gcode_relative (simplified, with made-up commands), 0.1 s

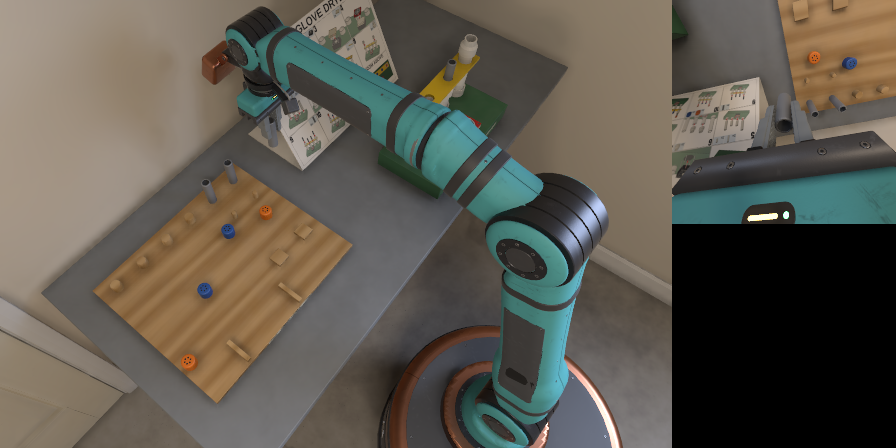R 774 133 218, 0 1 -100, -27 96 1, 20. Base. Camera 156 432 989, 40 -30 -87, -60 -80 0

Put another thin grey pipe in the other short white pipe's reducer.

G91 G1 X-2.4 Y-23.3 Z3.1 A0.0 B0.0 C0.0 S10.5
